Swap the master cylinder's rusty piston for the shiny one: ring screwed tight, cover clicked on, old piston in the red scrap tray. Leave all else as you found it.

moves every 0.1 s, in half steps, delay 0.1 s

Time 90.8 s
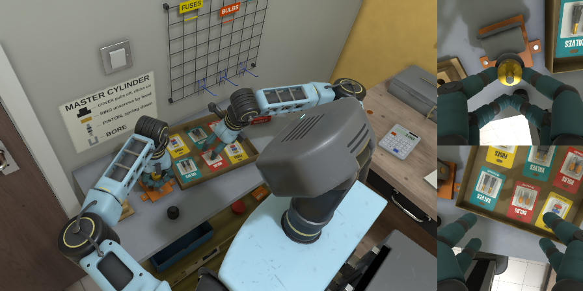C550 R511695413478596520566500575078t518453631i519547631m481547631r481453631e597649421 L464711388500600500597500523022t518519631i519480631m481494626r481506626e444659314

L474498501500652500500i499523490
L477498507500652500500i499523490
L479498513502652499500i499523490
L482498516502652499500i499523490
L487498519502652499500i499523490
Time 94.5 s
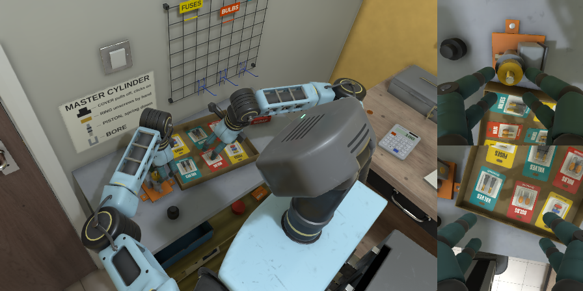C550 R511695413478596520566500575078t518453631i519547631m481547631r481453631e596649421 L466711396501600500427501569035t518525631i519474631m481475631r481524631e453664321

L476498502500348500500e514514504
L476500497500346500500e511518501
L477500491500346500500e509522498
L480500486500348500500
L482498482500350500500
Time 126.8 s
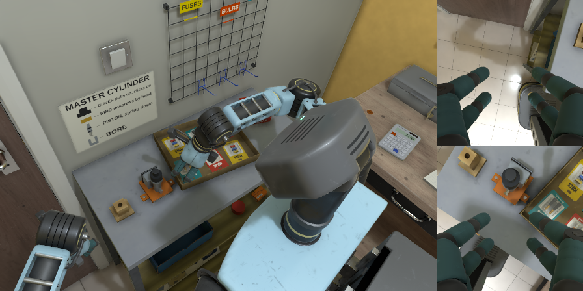C550 R487689385466593511531500595046t519469631i519531631m481530630r481470631e566652422 L423694321476596516566504575049t519533631i519467631m481467631r481533631e436645236

Rr500499501
Rm500501501
R504500499r500499500
hold
hold
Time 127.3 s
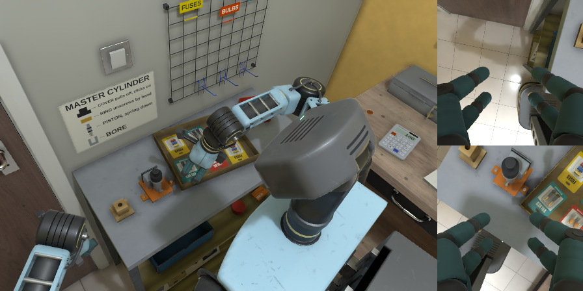C550 R491688383467594511531500595046t519469631i519531631m481531631r481469631e569651423 L422695321476596516566504575049t519533631i519467631m481467631r481533631e436646236

hold
hold
hold
hold
hold
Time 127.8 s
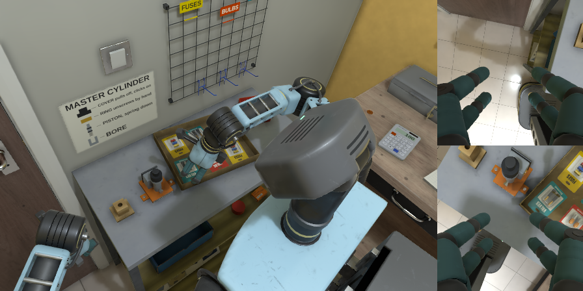C550 R491688383467594510531500595046t519469631i519531631m481531631r481469631e569651423 L422695321476596516566504575049t519533631i519467631m481467631r481533631e436646236

done
